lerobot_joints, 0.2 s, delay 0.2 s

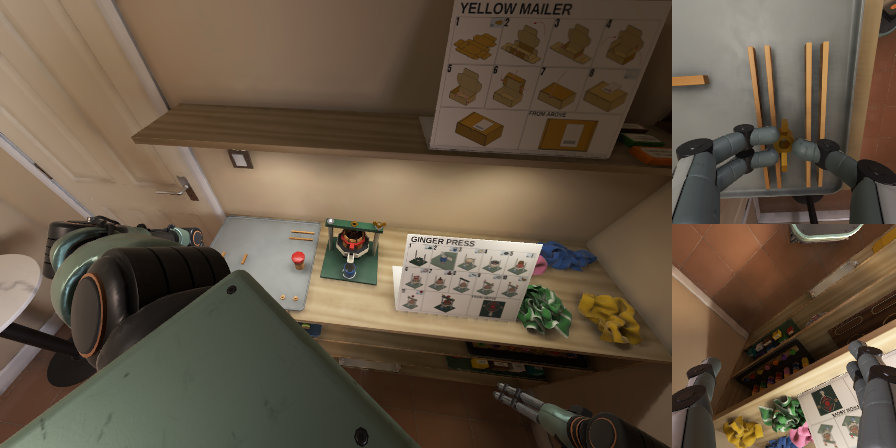R joints -8 10 119 9 -96 -85, 420 -269 1036, 25 0 -97, 0 100 0, 126, tips 0 -75 146, 12 74 147, -12 74 147. L joints -44 66 60 98 -41 -14, 133 700 910, 0 0 -100, -87 -48 0, 11, tips 0 16 129, 12 -12 131, -12 -12 131. Torso joints 945. Base. Head 41 48. Camera 109 55 1705, 50 44 -74, 66 -75 0
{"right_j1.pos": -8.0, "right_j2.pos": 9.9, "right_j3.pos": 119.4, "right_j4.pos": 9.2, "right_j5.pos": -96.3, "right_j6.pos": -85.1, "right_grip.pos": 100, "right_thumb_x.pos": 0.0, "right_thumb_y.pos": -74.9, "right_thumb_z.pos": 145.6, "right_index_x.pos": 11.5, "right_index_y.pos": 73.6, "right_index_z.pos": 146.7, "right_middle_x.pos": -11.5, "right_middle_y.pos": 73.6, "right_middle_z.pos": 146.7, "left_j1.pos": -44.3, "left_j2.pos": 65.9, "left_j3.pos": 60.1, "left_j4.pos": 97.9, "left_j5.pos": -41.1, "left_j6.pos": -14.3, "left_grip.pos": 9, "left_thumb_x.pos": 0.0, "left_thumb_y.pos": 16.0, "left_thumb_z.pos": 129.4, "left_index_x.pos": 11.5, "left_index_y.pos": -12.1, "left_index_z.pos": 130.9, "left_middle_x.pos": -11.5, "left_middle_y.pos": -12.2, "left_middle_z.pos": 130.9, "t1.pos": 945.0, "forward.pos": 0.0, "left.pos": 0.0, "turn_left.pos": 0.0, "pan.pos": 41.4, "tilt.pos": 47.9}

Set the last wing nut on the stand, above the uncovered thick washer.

{"right_j1.pos": -8.0, "right_j2.pos": 9.9, "right_j3.pos": 119.4, "right_j4.pos": 9.3, "right_j5.pos": -96.2, "right_j6.pos": -85.0, "right_grip.pos": 100, "right_thumb_x.pos": 0.0, "right_thumb_y.pos": -74.9, "right_thumb_z.pos": 145.6, "right_index_x.pos": 11.5, "right_index_y.pos": 73.6, "right_index_z.pos": 146.8, "right_middle_x.pos": -11.5, "right_middle_y.pos": 73.6, "right_middle_z.pos": 146.8, "left_j1.pos": -38.9, "left_j2.pos": 71.3, "left_j3.pos": 67.4, "left_j4.pos": 91.0, "left_j5.pos": -47.4, "left_j6.pos": 12.4, "left_grip.pos": 0, "left_thumb_x.pos": 0.0, "left_thumb_y.pos": 11.7, "left_thumb_z.pos": 127.5, "left_index_x.pos": 11.5, "left_index_y.pos": -9.1, "left_index_z.pos": 128.9, "left_middle_x.pos": -11.5, "left_middle_y.pos": -9.2, "left_middle_z.pos": 128.9, "t1.pos": 945.0, "forward.pos": 0.0, "left.pos": 0.0, "turn_left.pos": 0.0, "pan.pos": 41.3, "tilt.pos": 47.9}
